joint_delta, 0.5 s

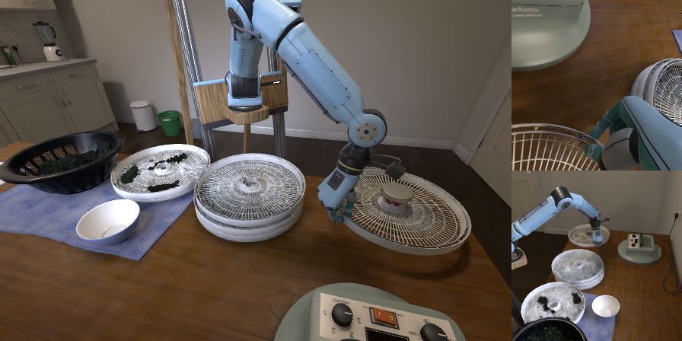R joints 28 51 37 92 129 -58 -47, 853 -119 66, 7 39 -92, -17 -90 -40, 0, tips 15 36 123, 17 56 123, 7 45 63, -10 43 56, -22 42 51. Torso joints 584. Camera 1125 -535 500, -73 42 -54, 51 86 -2

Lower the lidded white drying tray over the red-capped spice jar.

R478539471496470526528500t507542474i506469482m500500500r500499500l501499501
